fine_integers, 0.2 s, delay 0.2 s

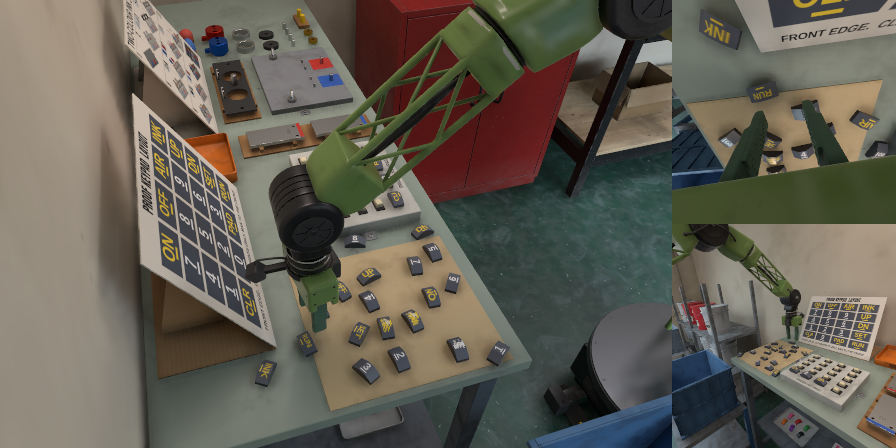R 1033 159 892, -1 -1 -100, 32 -95 0, 46. Base. Camera 1039 675 1613, -6 -71 -70, -100 9 0
103310,15927,89226,30933,5162,-99,4584,0,0,0

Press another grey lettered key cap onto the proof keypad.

104575,18949,87995,30973,5344,39,4584,2,1,0
